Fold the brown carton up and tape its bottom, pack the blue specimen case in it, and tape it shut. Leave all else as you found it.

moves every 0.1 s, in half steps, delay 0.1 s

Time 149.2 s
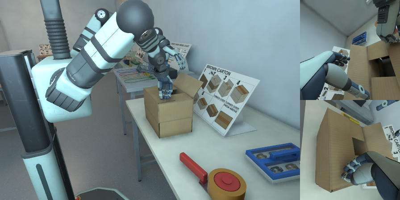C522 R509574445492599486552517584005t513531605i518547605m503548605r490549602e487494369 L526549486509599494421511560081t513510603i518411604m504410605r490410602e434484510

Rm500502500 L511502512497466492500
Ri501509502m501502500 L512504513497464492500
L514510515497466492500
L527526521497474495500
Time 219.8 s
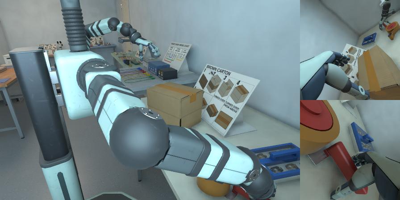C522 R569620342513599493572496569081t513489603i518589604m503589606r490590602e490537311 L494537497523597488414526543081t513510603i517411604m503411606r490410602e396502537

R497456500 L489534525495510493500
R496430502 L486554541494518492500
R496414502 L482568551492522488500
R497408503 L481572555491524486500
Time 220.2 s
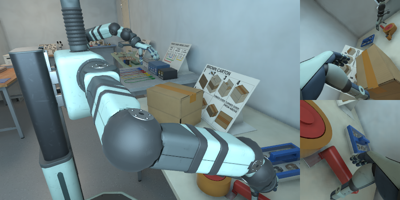C522 R569612342513599493572496569081t513489603i518589604m503589606r490590602e487537309 L493544502525595483418530549081t513510603i517411604m503411606r489410602e393510540

R496410507 L482574556492524488500
R495416527 L484574555492524488500
R493420550 L485572551491522489500
R490426569 L486560543492518491500
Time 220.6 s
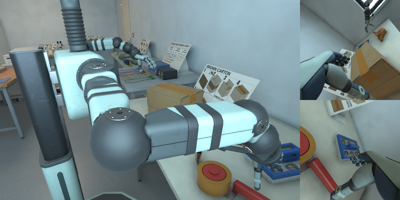C522 R569593345513599493572495569081t513489603i518589604m503589606r490590602e484536308 L489560514530591472431541560081t513510603i517411604m503411606r489410602e389522542

R488430580 L488542532495514493500
R490430584 L494522516498508496500
R490430584499500502500
R488434583
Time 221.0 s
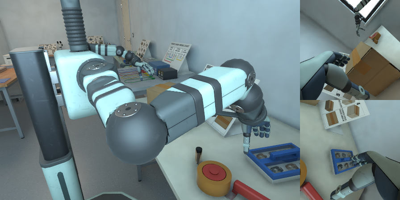C522 R567578361513599493572495569081t513489603i518589604m503589606r490590602e491535311 L487570521532588465440547565081t513510603i517411604m503411606r489410602e390524543

R488436583500496500500
R489452579504486501500
R489470573509474502500 L497498500
R491488567511464502500e528500519
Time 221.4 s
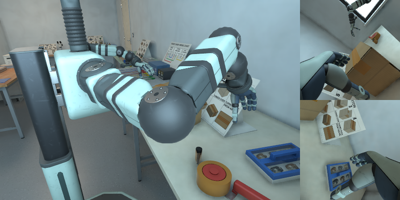C522 R566565380513599494569495572081t513489603i518589604m503589606r490590602e502531317 L487570521532588466441547565081t513510603i517411604m503411606r489410602e391524543

R493500563516456503500e524506516
R492506560517452505500e524506518
R494506561519452503500
R494506561517452502500
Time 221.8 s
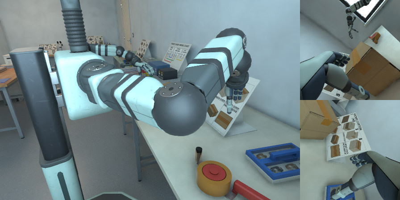C522 R565564394510599508544488589081t513489603i518589604m503589606r490590602e507531322 L487570521532588466441547565081t513510603i517411604m503411606r489410602e390525543

R492506560516454503500
R494506561517454505500
R494506561517454505500
R494506561517452502500
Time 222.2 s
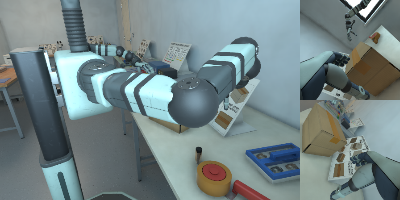C522 R563566409502597523511477597081t513489603i518589604m503589606r490590602e515531329 L487570521532588466440547565081t513510603i517411604m503411606r489410602e390525543

R494506561517452502500
R495506563516454503500
R495508563516454503500
R495508563516454503500
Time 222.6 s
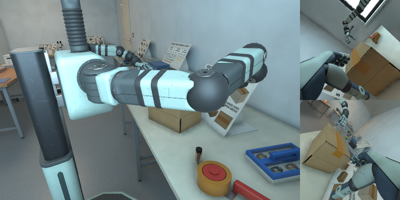C522 R562568423489594533478465591081t513489603i518589604m503589606r490590602e525530344 L487570521532588466440547565081t513510603i517411604m503411606r489410602e390525543

R494506561516456503500
R496504550513464503500
R496502534509474502500
R497500516506486500500
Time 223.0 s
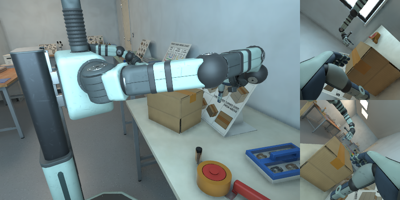C522 R561570436475589538452455575081t513489603i518589604m503589606r490590602e532525367 L487570521532588466440547565081t513510603i517411604m503411606r489410602e390525543

R496498502
R497498495500500500500
hold
hold
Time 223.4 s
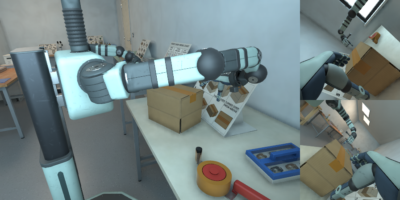C522 R561570438472588538447453571081t513489603i518589604m503589606r490590602e533524372 L487570521532588466440547565081t513510603i517411604m503411606r489410602e390525543

hold
hold
R496500499 L497498497
hold
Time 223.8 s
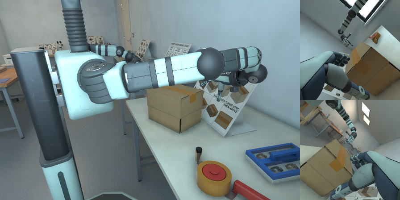C522 R561570438472588538448453571081t513489603i518589604m503589606r490590602e533523373 L487570521532588466440547565081t513510603i517411604m503411606r489410602e390525543

hold
R497500497
hold
hold
hold
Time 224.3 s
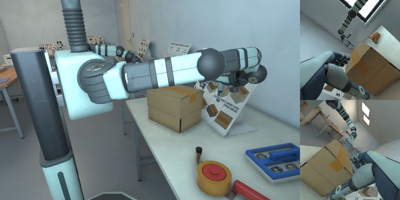C522 R561570438472588538448453571081t513489603i518589604m503589606r490590602e533524372 L487570521532588466440547565081t513510603i517411604m503411606r489410602e390525543

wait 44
R496502499 L500502497
R492520501502500501500 L501520493497500497500
R489546504505500504500 L506544487495500496500
R483576507508500507500 L512572481492500493500
R479594511510500506500 L516592476491500492500
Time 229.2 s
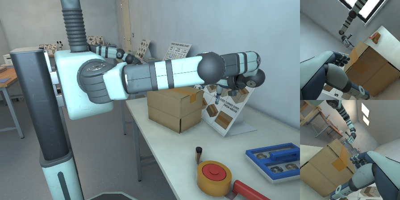C522 R560575439471587539448451570081t513489603i518589604m503589605r490590602e533527372 L488575519533587464441549564081t513510603i517411604m503411606r489410602e391526543

R477596511510502506500 L516596476491500492500
R477582511510502506500 L516582476491500492500
R479554511507500504500 L511552478494500495500
R481526513504500501500 L512526481
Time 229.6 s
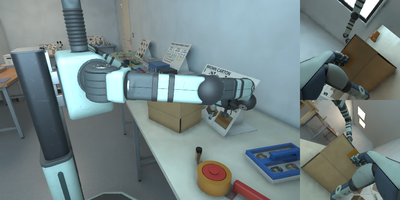C522 R555594442467583545451444567081t513489603i518589604m503589606r490590602e533542371 L492594514537583458444556562081t513510603i517411604m503411606r489410602e402530545

R482506514 L513508482500500497500
R484500512 L510500482
R486500509 L509498487
R485502511 L509500487i500498500m500498499
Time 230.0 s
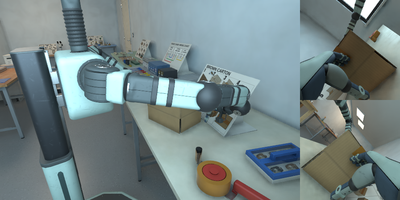C522 R552598444467582547452443566081t513489603i517587605m503589606r490590602e532545370 L494598511539582457446558561081t513510603i517413604m503412606r489410602e406532546

L509502487m500496499
R488506511i501506498m500504499 Li501494498m500494498
Ri502507498m500505499 Li501492497r500497499
Ri502508497m500506499r500502499 Li501491497m500492499r500496499
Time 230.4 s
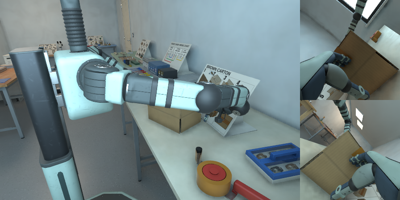C522 R552597445466581548453441566081t513489603i517584606m503586606r490589603e532546369 L495598511540581456446559560081t513510603i517417606m503415606r490412603e407532546

Ri502509497 Li500490496
Ri502510496m500507498 Li500489496m499491499r499495499
Ri502511496r499502499 Li500489495
Rm500508498 L506500487i500488495m499490498
Ri502512495 Li500487494r499495498
Ri503512495m500508499r500501500 Lm499490498
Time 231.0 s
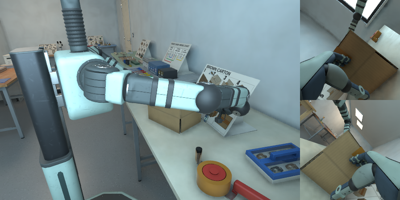C522 R552597445466581548453441566081t513489603i517585605m503588605r489590602e532546369 L495598511540581457446559560081t513510603i518415606m504413605r490411603e407533546

Ri503513495r500500501 Li500486494
Ri503513494 Lm499490498
Ri503514494m499508499 Li501485493m499489498
Li501485493r499496499
Ri503515493m499508499 Li501485493
Rr501500500 Li501484493
Ri503516493m499509499 Lm499489499
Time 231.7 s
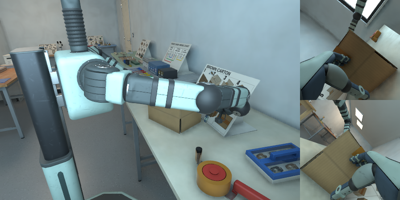C522 R552597444467581548453441566081t513489603i518586605m504589605r489590602e532546369 L494598511540581457446559560081t513510603i517413605m503411605r489409602e406533546

Li501484492r499497499
Ri503516492
Ri503517492r499500500 Lr499498500
Rm498509499 Li501486494
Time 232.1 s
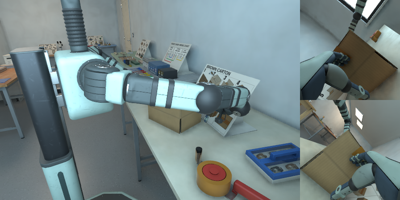C522 R552598444467581548453441566081t513489603i518587605m504589605r490590602e532546369 L494598511540581457446559560081t513510603i518412604m503411605r489409602e406533546

Ri503517492 Lm499488498r500498500
Ri503518491 Li501488495
Li501490496r500498499
Li501492497r500499499
Ri503518491m498509499 Li501493498m499487497
Rm498509499 Li501495499
R484498512i503518490 L508496485502502504500i500496499m499486497
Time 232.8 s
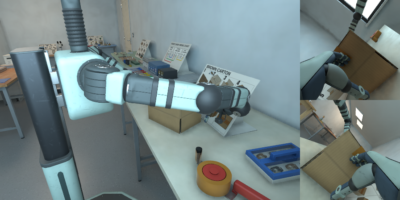C522 R552598444467581548453442566081t512489603i517588605m503589605r489590603e532546369 L495598511540581457446559560081t513510603i518413604m503412606r489410602e406533546

R478482507493498505500 L505480488499504507500i500497499m499485496e507494501
R470462500491502511500i504519490 L505460491495508512500i500498499e506488500
R460462494488508519500m499509498 L504458490488512516500i500498500m499483496
R450472488487512526500 L504466490481516521500i500499500m499482495
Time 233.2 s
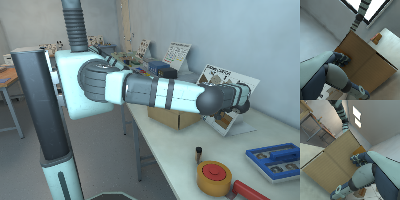C522 R550593443463580547459441569081t512489603i518591604m503591606r489590603e532546366 L494593512534581452444559558081t513510603i517415605m503414606r489411602e405532546

R448478486486512531500 L506472490477518523500i500499500m499481495
R447478488488512532500i503514492 L506474490476518524500r500496499
R448482489488512532500i502512493m499506499 L504478490478516526500i501500500m500479494
R451484492487510533500i502510494 L502480489479514527500r501495499
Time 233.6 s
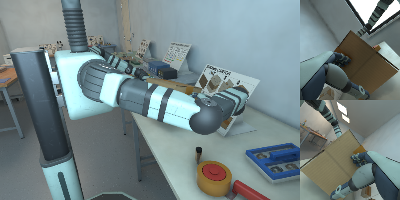C522 R541587438450574546482439577081t512489603i519594602m503592605r489590602e527552353 L494588512516574435440560553081t513510603i517416605m503414606r489411602e410533546

R454486494487510533500i501509495m500505499 L502482489479512527500i501501500m500478493
R459490496487508533500i501507496 L503484487481512528500i500498500m500478493
R460492497488508535500i501506496m500505499 L502486486479512530500i500495499m500477493
R460492497488508535500i500505497e481508473 L502486486479510530500r501495499
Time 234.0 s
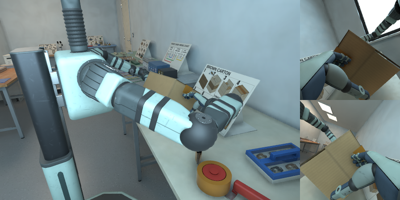C522 R534584435437563547505443582081t512489603i519595602m503591605r489590602e521557344 L493585512498564423431555547081t513510603i518416605m504413605r489410602e415536545

R460492497488506535500i500504498m500505499e484500475 L499486486479510530500i499495498r501496499
R463492497488506535500i500503498e484500478 L499486486481508531500i499495498m499479494
R467492501487506536500e489500485 L499490486484506531500r501499499
R472494502487504536500i499502499m501506500e492502491 L500490484482506532500i500497499r500500499
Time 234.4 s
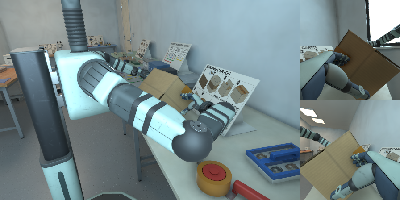C522 R529582433427548549526453584081t513489603i519594602m503589605r489590602e516558336 L493582511483548414421546541081t513510603i517412604m503409604r490406602e417541545

R473494503490504536500i499502499e494502492 L500490484482506532500r499503500
R473494503490504536500i499502499e494502492 L499492486482504532500m500481495r499503501
R475494504490502536500i499501499e494502495 L499492486482504532500
R476494506490502536500e497500497 L498492485484502534500m500482495
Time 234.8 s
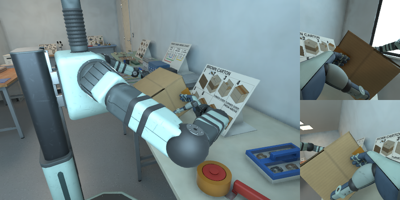C522 R525580433420530552543468585081t513489603i518591603m502587606r489589603e513558332 L492580511474530408412531535081t513510603i517410603m503407604r489409602e418545544

R481492507490502536500i499502499m502511498r501501499 L499490483484502534500i500501501m500484496
R483492507490502536500i499502499r501502499 L499490483484500534500m500485496
R485492508491502537500m502513497r501503499 L499492483484500534500m500487496
R485492511491500537500m503514497r501503499 L497492482485500535500
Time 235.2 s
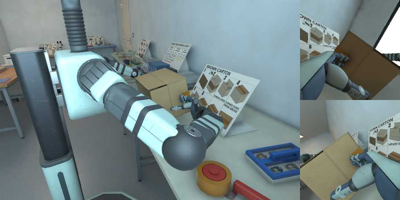C522 R524578433418512556554488583081t513489603i518589604m502585606r489588602e511557329 L492578510473512404405513528081t513510603i517410604m503404604r489410602e416547544

R485494511491500537500m503515497e502506504 L497494482484500536500m500491497
R486494509491500537500i500501500m503515497r500503499e502502501 L499494483485500535500m499492498
R488494511491502537500m502516497r500503499 L500494482485500535500m499492498
R491494511490502536500i501500500 L502494483485498535500m498493499
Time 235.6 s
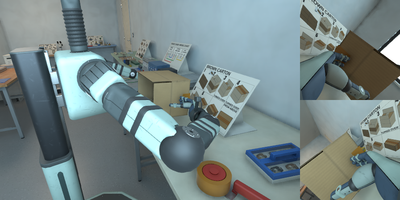C522 R524577433420495560559510580081t512489603i517589604m503587605r490590602e509556327 L492577510478494403403491523081t513510603i517410604m504405604r489410602e412549544

R491496511490500536500r499502500 L502496483485500535500m498494499
R489496512490500536500m502515497r499500500 L502496483485500535500m498494500
R489496512490502536500m502515497r499498501 L502496483485500535500m499494500
R491498511490502536500 L502498483485500535500m499493499
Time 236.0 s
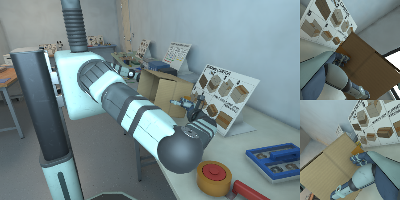C522 R524576434427480565558532575081t512489603i518589604m504591604r490592601e508556326 L494576510487480403407468519081t513510603i517410604m503409605r489410602e409550544

R492500512490500536500 L505500483487500536500m499492499
R494502513488500538500m501507499 L506502484487500536500
R492502515488500538500m500504500 L508502485488500535500m499489498
R492504515490498536500m500499502 L508504485488500535500
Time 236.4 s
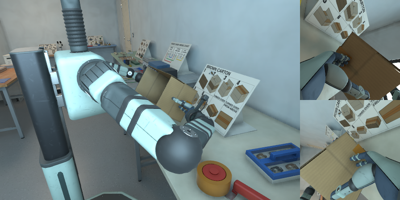C522 R526577435438470572551555566081t512489603i518589604m505602602r489590602e507555325 L495577510499469405418446519081t513510603i517411604m503412606r489410602e407549544

R492504515490498536500m499496503 L507504483487500536500m499488498
R494506513490498536500m499494503 L507506483487500536500
R494508513490498536500m499493504 L509510484488502535500i501500500m499487498
R495514517488498538500m500493503 L510516485488502535500
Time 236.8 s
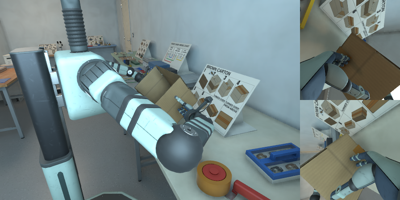C522 R528580436449465579537573557081t512489603i518589604m503601603r489590602e508554325 L497579510512464408435427520081t513510603i517411604m503412605r489410602e407548544

R497518519488498538500m500491503 L513520485488500535500m499487498e522516496
R497518519488500535500m501491502 L512522484490500536500e524514497
R497520519488500535500m501494502 L512522484490502536500i499500500
R501524517487498536500 L513522485487502536500m500498500
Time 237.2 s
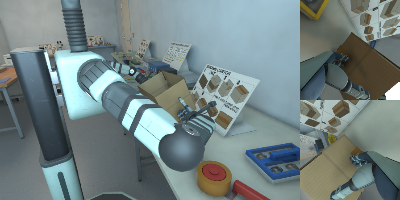C522 R530585437461464585519587545081t513489603i518589604m503586606r489589602e509555326 L500585511525464410456413523081t513510603i518411604m503400603r489410602e410549544

R501526517487498536500 L513524485485502535500m499504502
R502528515488500535500m500504500r500503499 L513526485487502533500m499510504
R501526514492500527500m500505500 L512522486487502526500m499512505
R498524514496500520500m500506499r500504499 L509520487488502519500m499515506
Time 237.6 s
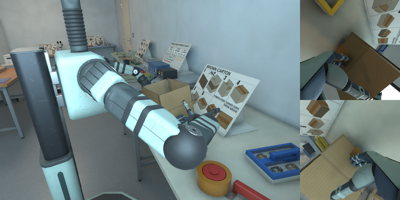C522 R532592439470467589497594534081t513489603i518589604m503584606r490588603e511557330 L503592511535467412480406527081t513510603i517411604m504396601r489410602e416549544

R494522513498500511500m501507499r500504499 L505518486492502509500m499517505
R492518512m501508499r500504499 L503516484m499516504
R492512512m501508500 L502510483m499512503
R491508511m500507500 L502506486
